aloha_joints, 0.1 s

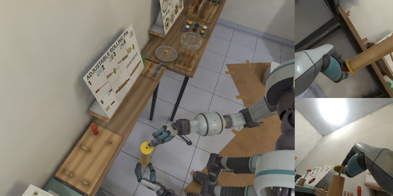R joints 17 17 -32 112 -24 29 49, 514 126 910, 51 85 -13, 18 5 98, 0, tips 22 47 153, 25 68 155, 9 56 79. L joints 8 30 -29 90 39 31 74, 528 159 645, 57 -82 2, -82 -57 0, 18, tips 21 -38 153, 29 -74 155, 6 -77 155. Torso joints 470. Base. Camera 447 449 1804, 19 -52 -83, -91 -42 6
[0.133, 0.531, -0.499, 1.574, 0.675, 0.542, 1.294, 0.15, 0.021, -0.038, 0.153, 0.029, -0.074, 0.155, 0.006, -0.077, 0.155, 0.299, 0.299, -0.565, 1.947, -0.422, 0.501, 0.851, 0.00, 0.022, 0.047, 0.153, 0.025, 0.068, 0.155, 0.009, 0.056, 0.079, 0.470, 0.000, 0.000, 0.000]

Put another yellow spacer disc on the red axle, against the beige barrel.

[0.132, 0.532, -0.498, 1.575, 0.676, 0.542, 1.294, 0.03, 0.025, -0.064, 0.144, 0.029, -0.058, 0.149, 0.006, -0.069, 0.151, 0.298, 0.298, -0.565, 1.943, -0.422, 0.506, 0.849, 0.00, 0.025, 0.058, 0.150, 0.027, 0.057, 0.151, 0.009, 0.056, 0.079, 0.470, 0.000, 0.000, 0.000]
